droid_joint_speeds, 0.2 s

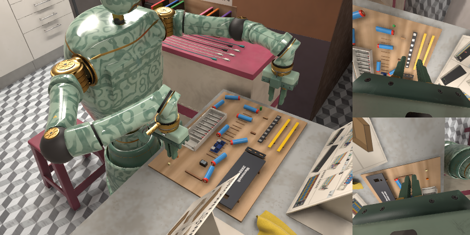R joints 101 47 -83 113 132 -118 16, 468 -198 142, 1 0 -100, -100 0 -1, 6. L joints 96 28 -72 68 125 -128 -7, 620 216 146, 0 0 -100, 100 0 0, 29. Torso joints 256. Base. Camera 916 -653 851, -51 55 -66, 78 62 -8

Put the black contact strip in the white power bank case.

[0.00, 0.00, 0.00, 0.00, 0.00, 0.00, 0.00, 0.93, -0.42, 0.02, 0.08, 0.04, -0.53, 0.40, -0.28, 0.74, 0.000, 0.000, 0.000, 0.00]
